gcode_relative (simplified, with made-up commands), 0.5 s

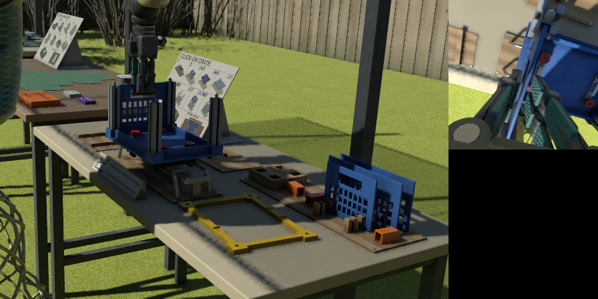R 562 112 241, 0 0 -100, 7 -100 0, 18. Base. Camera -112 -1554 562, 48 83 -27, 87 -49 5

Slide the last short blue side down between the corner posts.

G91 G1 X20.1 Y-43.9 Z50.2 A-0.3 B0.0 C9.3 S26.7
